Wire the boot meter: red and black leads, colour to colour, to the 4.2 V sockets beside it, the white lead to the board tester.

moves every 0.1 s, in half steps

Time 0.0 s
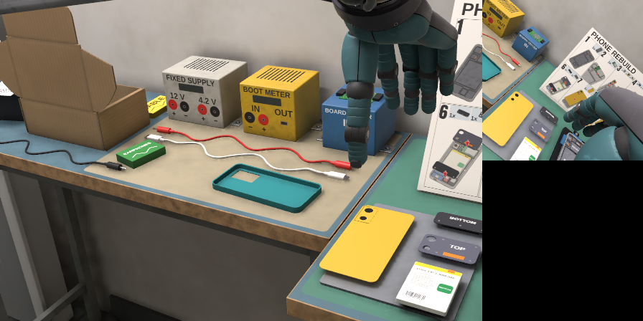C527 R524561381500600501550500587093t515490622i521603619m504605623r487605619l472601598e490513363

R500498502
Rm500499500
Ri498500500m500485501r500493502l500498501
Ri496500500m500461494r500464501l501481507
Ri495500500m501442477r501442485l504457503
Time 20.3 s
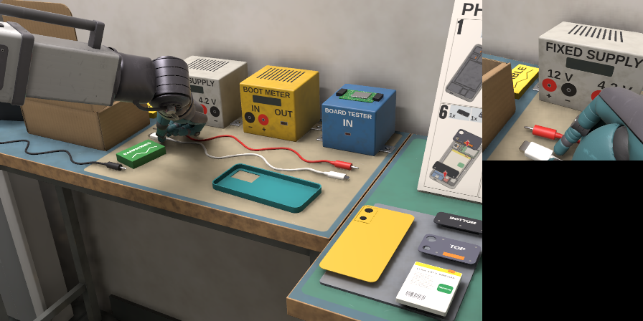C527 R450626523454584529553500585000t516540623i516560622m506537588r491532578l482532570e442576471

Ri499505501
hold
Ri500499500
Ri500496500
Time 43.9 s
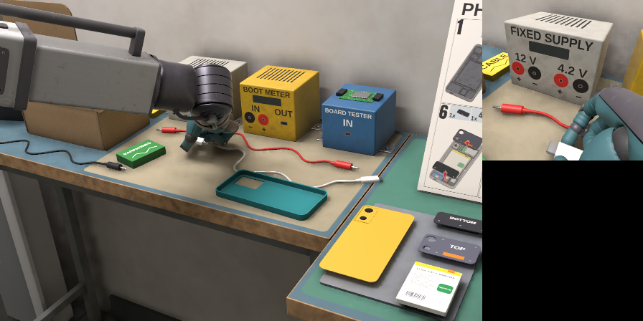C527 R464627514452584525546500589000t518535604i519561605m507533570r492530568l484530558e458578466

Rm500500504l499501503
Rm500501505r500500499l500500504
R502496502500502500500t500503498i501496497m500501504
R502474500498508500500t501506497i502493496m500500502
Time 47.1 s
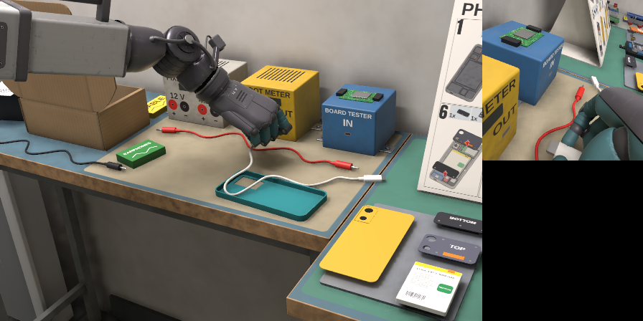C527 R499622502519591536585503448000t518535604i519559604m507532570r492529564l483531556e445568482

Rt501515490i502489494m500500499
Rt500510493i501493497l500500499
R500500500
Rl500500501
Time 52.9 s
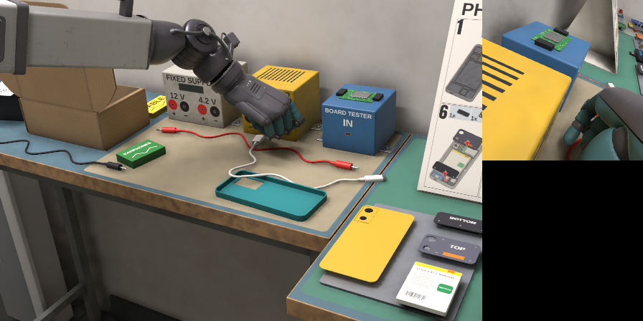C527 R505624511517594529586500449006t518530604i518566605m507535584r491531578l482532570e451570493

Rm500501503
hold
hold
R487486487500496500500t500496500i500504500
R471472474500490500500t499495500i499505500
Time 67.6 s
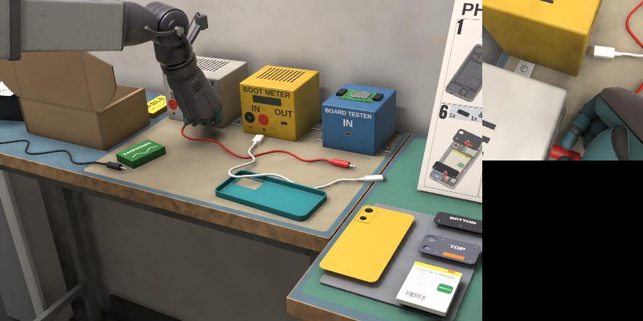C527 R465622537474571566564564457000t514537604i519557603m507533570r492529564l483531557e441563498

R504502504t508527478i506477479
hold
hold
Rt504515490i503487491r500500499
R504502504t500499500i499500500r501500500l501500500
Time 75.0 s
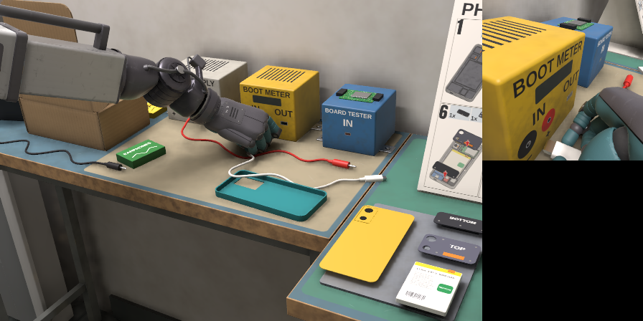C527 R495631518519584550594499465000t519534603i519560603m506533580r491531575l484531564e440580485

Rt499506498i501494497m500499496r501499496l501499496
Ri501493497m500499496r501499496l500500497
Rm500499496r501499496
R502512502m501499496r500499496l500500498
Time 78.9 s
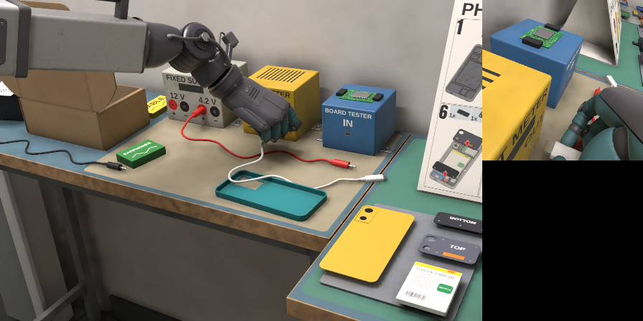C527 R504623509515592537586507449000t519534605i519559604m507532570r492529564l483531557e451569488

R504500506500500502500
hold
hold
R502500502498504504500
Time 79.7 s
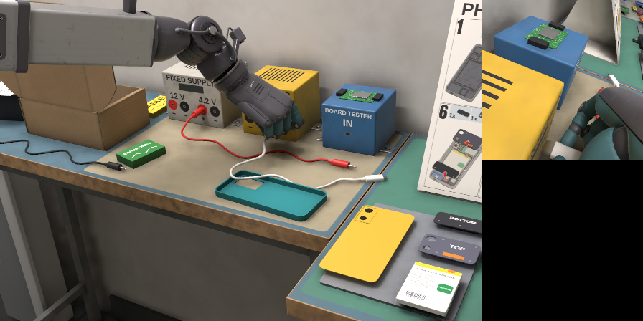C527 R505623511513593536584509447000t519534605i519560604m507532570r492529564l483531557e454568491

hold
R502500502
R502500502
hold
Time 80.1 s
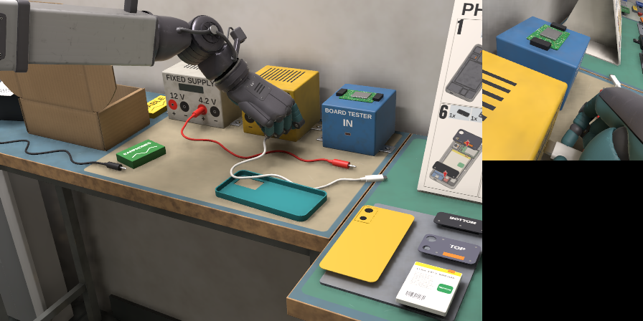C527 R505623512513593536584509447000t518535604i519560604m507532570r492529564l483531557e454568491

hold
R502502504t501512492i502489494
R504502506
R504502508t502514491i503488493
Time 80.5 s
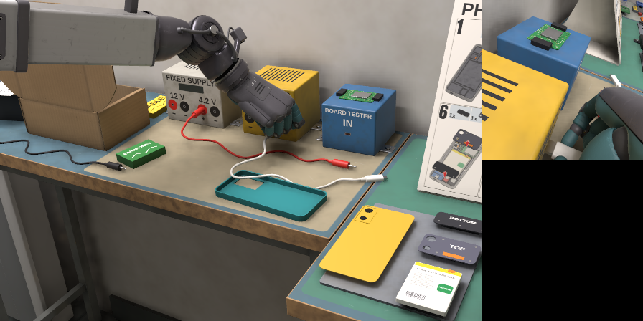C527 R505623512513593536584509447000t518535604i519560604m507532570r492529564l483531557e454568492

R505502512t502516489i503485491
R507502514t503518488i503483489
R507502514t504520486i499482488
R507502514t506523483i503481487
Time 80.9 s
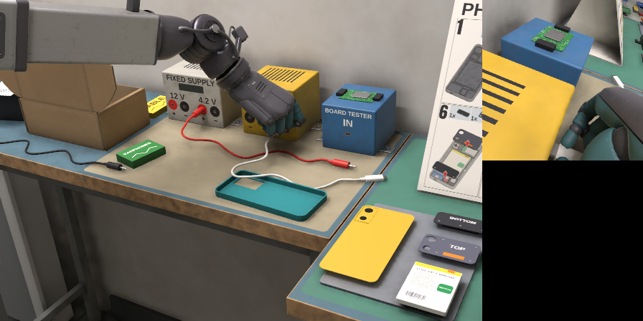C527 R506623513513593536584509447000t516535604i519559603m507532570r492529564l483531557e455568493

R507504514t506525481i505479485
hold
Rt505523483i505478482
R504504506
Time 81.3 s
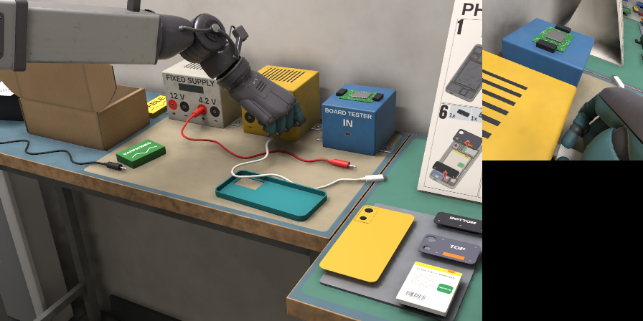C527 R506623513513592536584509446000t515536604i519559604m507532570r492529564l483531557e455568493

R502504502
R502504502
hold
hold
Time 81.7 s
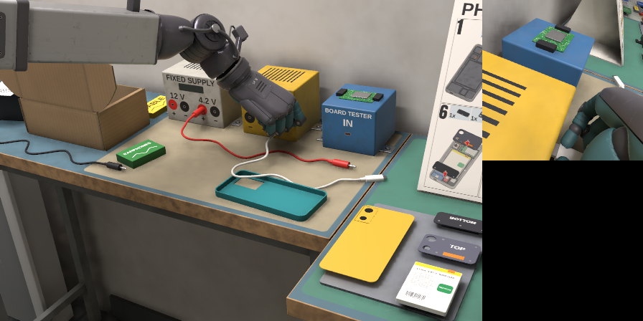C527 R506623513513592536584509447000t516536605i519559604m507532570r492529564l483531557e455568493

R500502500t504520485i504480485
R498502498t504518487i503482487
R498502498t503517488i503484489
Rt503516489i503485490
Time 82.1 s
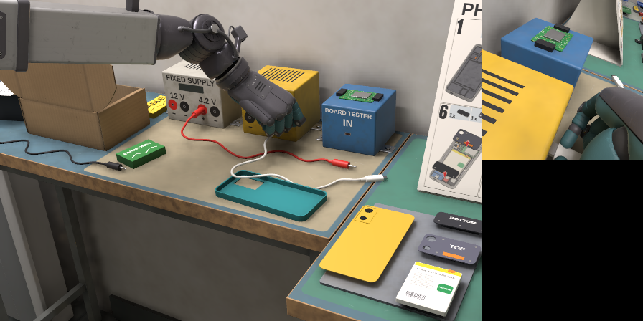C527 R505623513513592536584509447000t517535605i519559604m507532570r492529564l483531557e455568492

Rt502515489i502486490
Ri503486491
Rt501514490i502487492
R500502498t500509493i501491495l501500500
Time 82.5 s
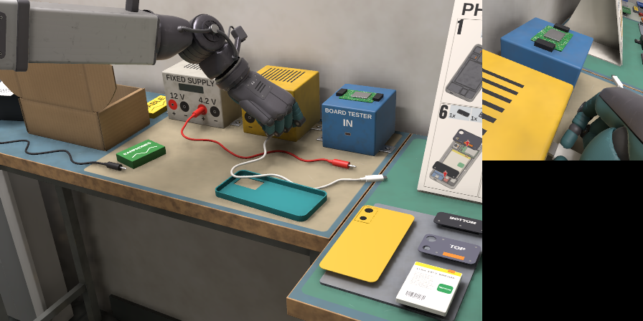C527 R505623513513593536584509447000t517535605i519559604m507532570r492529564l483531557e455568492

R498502496t500508494i501492496
Rt500506495i499494497
hold
Rt500505495
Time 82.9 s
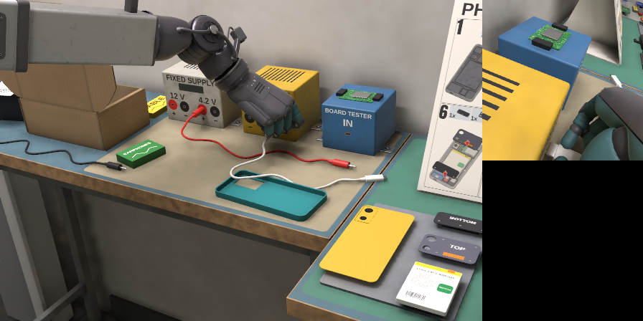C527 R505623512513593536584509447000t517535605i519559604m507532570r492529564l483531556e454568492

hold
Rt500505496
R492504500500496498500
R482508497500492496500
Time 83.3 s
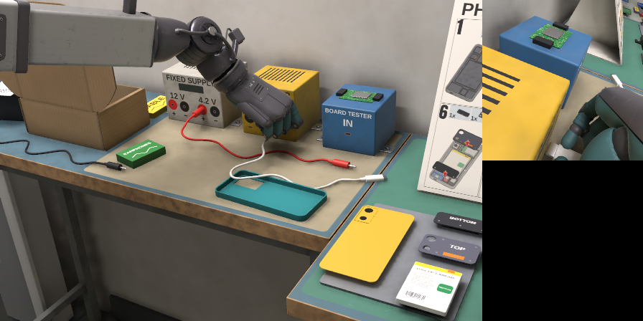C527 R504624512513592536585508448000t517535605i519559604m507532570r492529564l483531556e453568491

R476512503498490492500
R475514511499488490500
R475514515501486490500
R477516515500486492500
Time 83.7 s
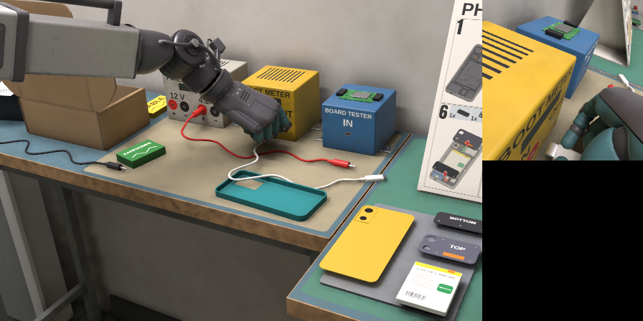C527 R499627514516592537590502456000t517535605i519559604m507532570r492529564l483531556e447572490

R481520515500488494500
R487522513500492496500
R494514508
hold
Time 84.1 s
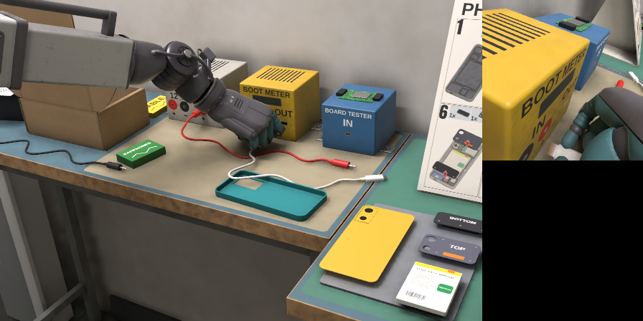C527 R496630516516591538592500461000t517535604i519559604m507532570r492529564l483531556e443576490

R500502500
Rt499505496
Rt499504497i501495497r500500499
Rt500501499i501498499
Rt500499500i500501500r499500500
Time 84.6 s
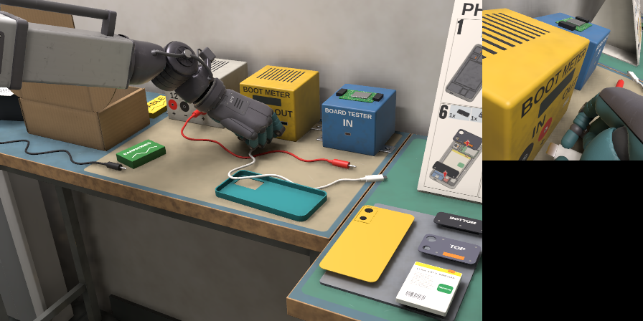C527 R496630516516591538592500461000t517535604i519560604m507532570r492529564l483531556e443576490

Rr499500500
Rt500498500r500500499
Ri500501500r500500499
Rt500496501i499503500
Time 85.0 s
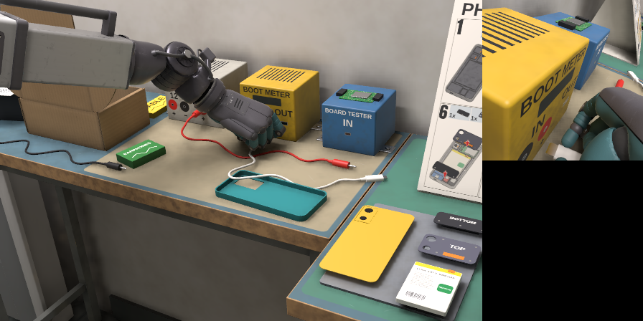C527 R496630516516591538592500461000t517534604i519561604m507532570r492529564l483531556e443576490

Rt500494500i499507501m500500505r500500503l500499504
Rm500502509r500501506l500500509
Rm500502512l500500507
R500498500i500501500m499502510l500500506
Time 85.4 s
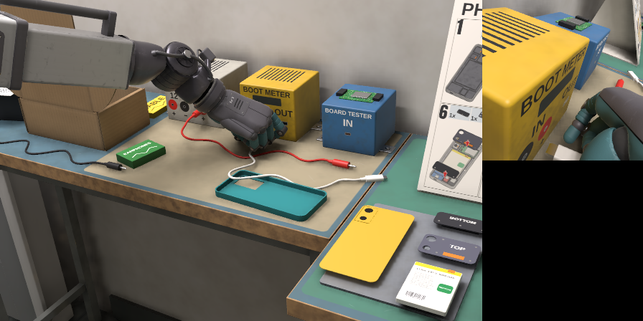C527 R496630516516591538592500461008t517528604i518568605m507534578r492530570l483530562e443576490

R498490498502498498500m499502507r499501503l500502507
R496482494506498496500m500501503r499501503
R493484490512498495500m500501503r499501503
R491490485516498495500m500501502r500501502
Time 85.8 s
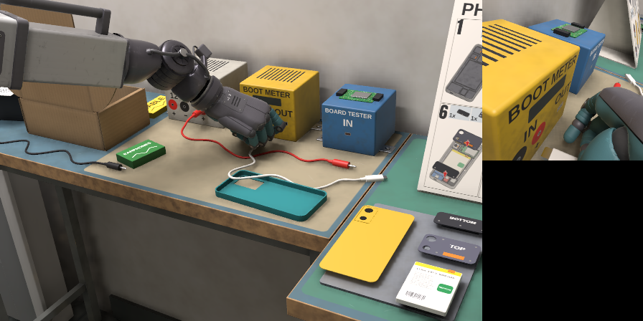C527 R495627515518589542592499462009t517528604i518568605m506535585r491531575l482532568e441575487

R491496485516498495500m500501502r500500502l500501502
R493498490512498495500l500501502
R496500496508500496500
Rr500500501
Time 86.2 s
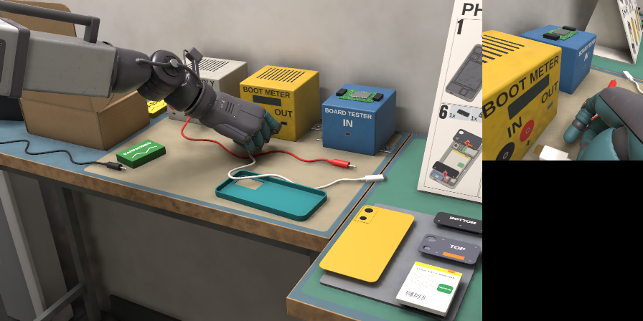C527 R494626513521584550593500463010t517527604i518568605m506536586r491532577l481532570e438576481

hold
R500500500
hold
hold
R507510512500502500500
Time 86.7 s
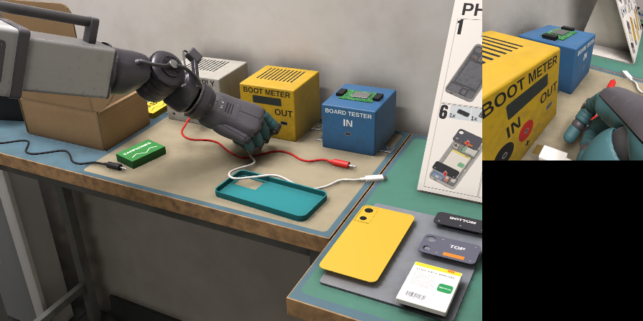C527 R494626512521584551593500462010t517527604i518568605m506536586r491532578l481533570e438576481

R513518521498504502500
R511522517
R506520506500502500500
R502520502
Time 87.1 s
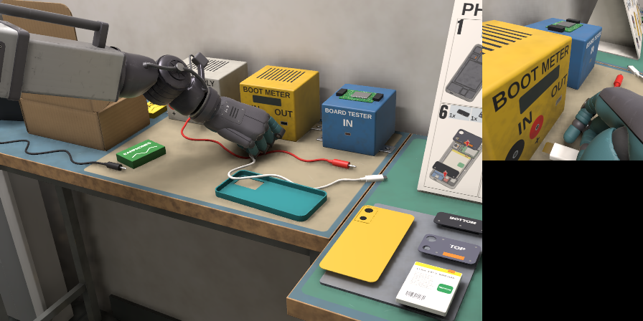C527 R495630515521584550592500461010t517527604i518568605m506536586r491532578l482532570e440579484

R500520502
R500520502l500500501
Rr500499499l500500502
hold
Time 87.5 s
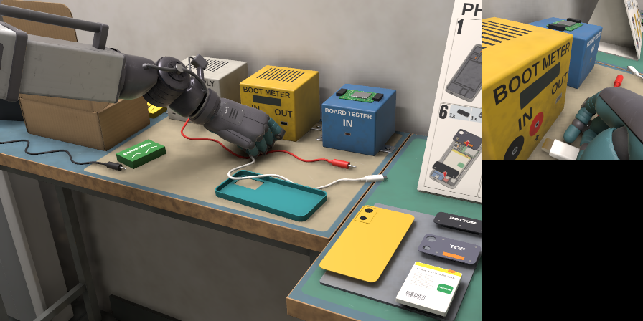C527 R495630515521585548592499461009t518528604i518568605m506536586r491532579l482532570e440580485

R502518502
Rt500502500i499499500
Rt500505500i500496500r500500499l500500501
hold
hold
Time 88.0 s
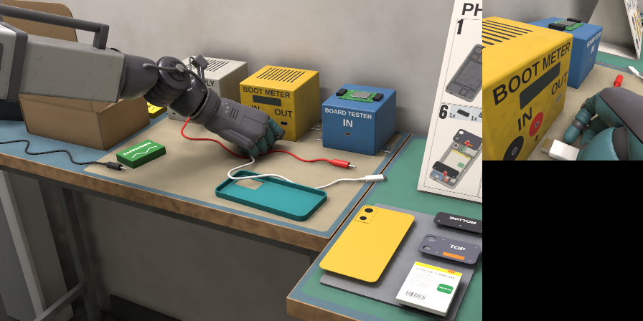C527 R495631515521585548592499461005t518531604i518566604m506536586r491531578l483532570e440580485

Ri500496500
Ri500496500
Rt499502500i500496500
Rt499503500i500496500
Ri500496500
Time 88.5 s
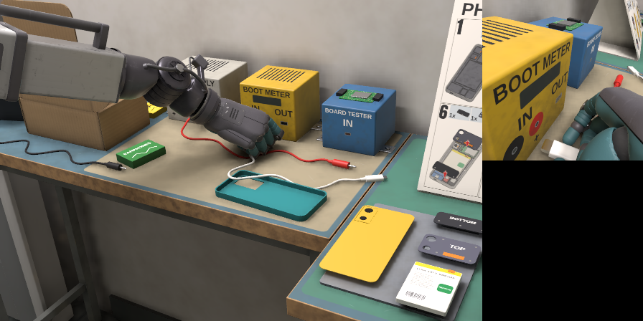C527 R495631515521585548592499461002t519533604i518563604m506536586r491531578l483532570e440580485

Rt499503500i500496499
Rt499501500i500500501
Rt499501499i500497499m500500499r500500498l500501500
Rt499504498i501495498m500499496r501499496l500500497
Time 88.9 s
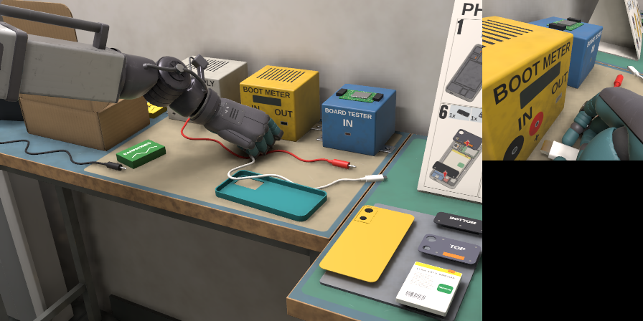C527 R495631515521585548592499461000t519533604i518562604m506536586r491531579l483532570e440580485

Rt499506498i501493497m500498496l501499496
Rt500506498m500498496r500499496l501499496
Rm500498496r500499496l501499496
Rt499507497i501494497m500498496r500499496
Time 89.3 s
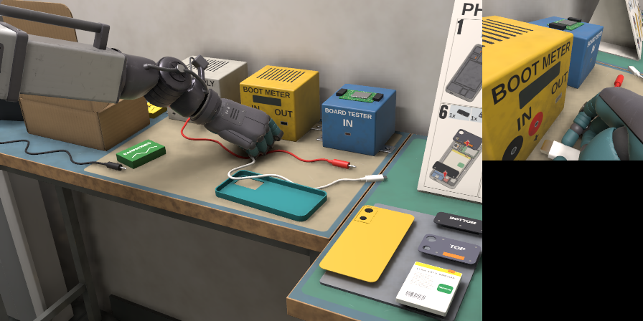C527 R495631515521585548592499462000t519534603i519560604m507534581r491531576l484532565e440580485

Rt499507497m500499496r501499496l500499496
Rm500499496r501499496
R500514504m500499496l500499496
R500504504m500499496r500499496
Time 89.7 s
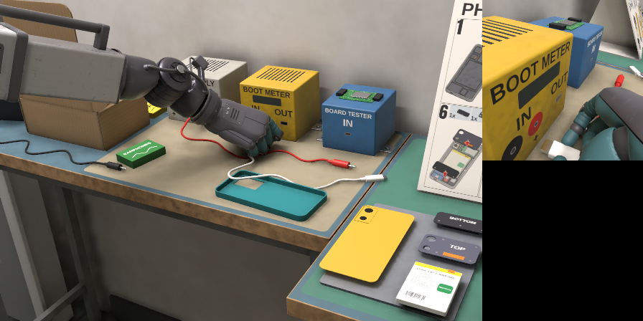C527 R495631515521585549592499462000t519534604i519560604m507533577r491531574l484532563e440580484

R500492504m500499496r500499496l500499496
R500484504
R500480502i501493497m500500497r500499496l500500497
R500486500t500505498i501495498r500499496
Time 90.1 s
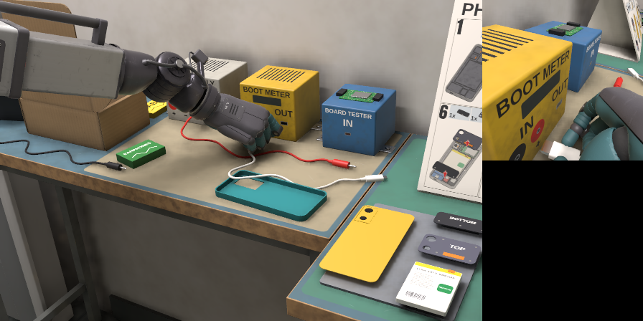C527 R495628515521584550592500461000t518535604i519560604m507532572r491530570l484531558e440578484

Rt500503499i501497499m500501499r500499496l499500500
Rm500501502r500500497l500500503
Rt500503498m500501504r500500499l500500504
R502500498t500504498i500495498m500501504l500500504
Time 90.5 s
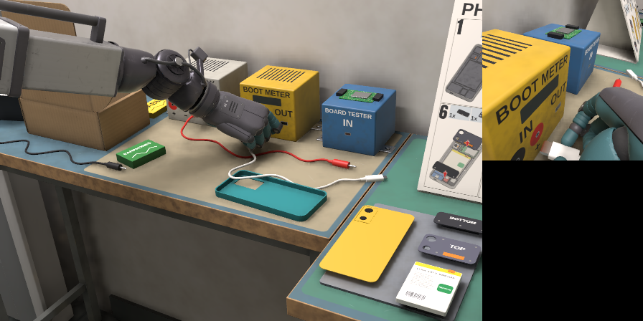C527 R495627515521584550592500460000t518534605i519561605m507533573r491529568l484531558e440577484

R509490490498504504500t501507496i501493496m500500501r500500498l500500502
R517482481496508508500i501492496m500500498r500500496l501500500
R527480477493512510500t501508496m500500497l501500499
R533482480493514512500m500500497r500500496l500500499
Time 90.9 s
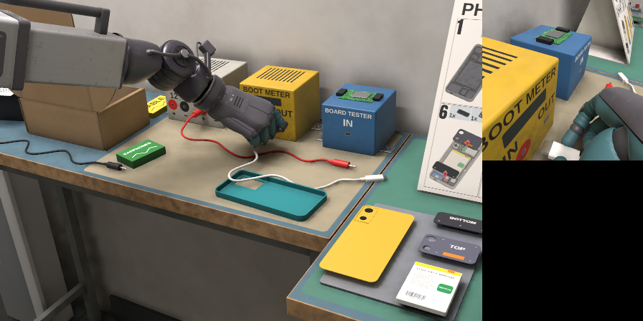C527 R499624512520586547590503456000t518534604i519560604m507533573r492529567l484531558e443573484

R531490486493514512500m500500497r500500496l500500499
R526496493496510508500
R516500497
R506500498498502502500
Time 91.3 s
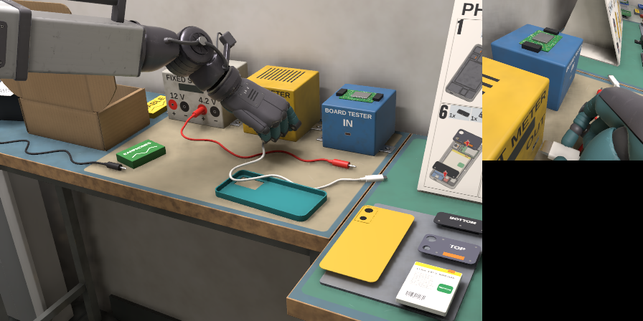C527 R504623509518589543586507449000t518534604i519560604m507533570r492529565l483531557e450570485

hold
hold
R504502508498504502500
R505502512496506504500
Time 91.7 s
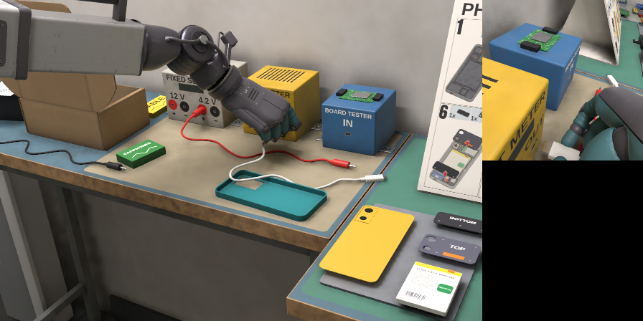C527 R504623510518589541585507448000t518534604i519560604m507533570r492529565l483531557e450570487

R505500512
R505500510
hold
R502500504
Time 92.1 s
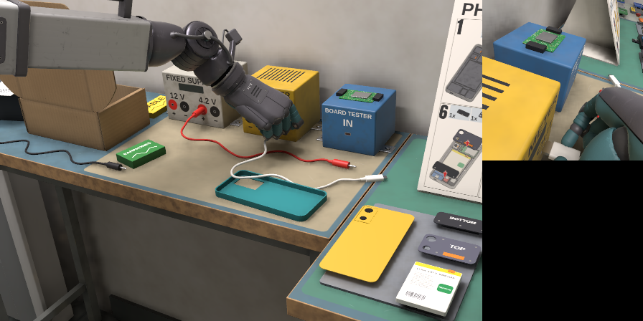C527 R505623511517590540584507446000t518534604i519560604m507533570r492529565l483531557e452569489

R502502504t501510495i502491495
R502502504t501509495i502492495
Rt501511494i502490494
Rt502512493i502489494
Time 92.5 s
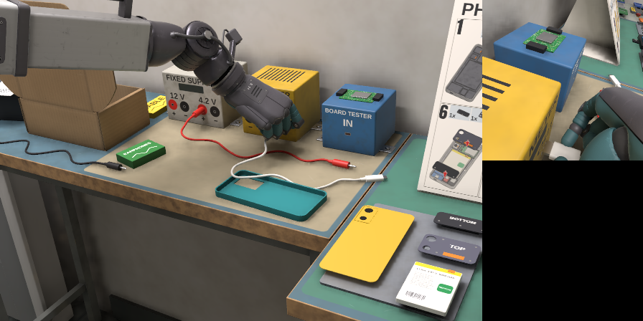C527 R505623511517590540584507446000t517535604i519560604m507533570r492529565l483531557e452569489

Rt502516491i502486492
R504502506t503520487i504482488
R504502508t503522485i503481486
R505502512t504523484
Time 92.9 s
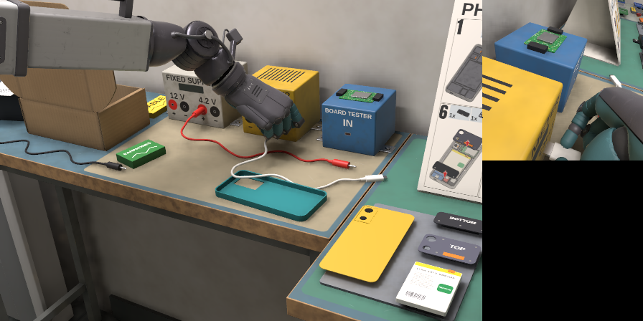C527 R505623512517590540584507446000t516535605i519558603m507533570r492529565l483531557e452569490

R507504514i504482487
R509504517
R509504519
hold
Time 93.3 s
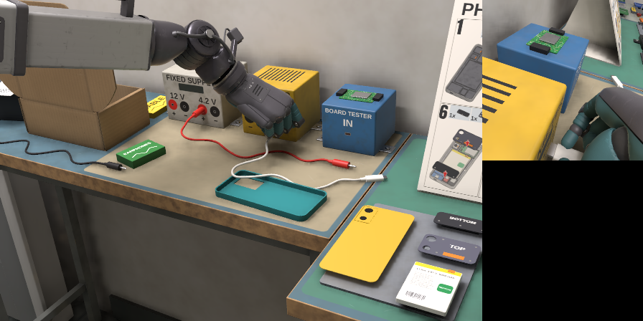C527 R506623513518590540584507446000t513536604i519559604m507533570r492529565l483531557e453570491

hold
R504504508
R500502502
hold
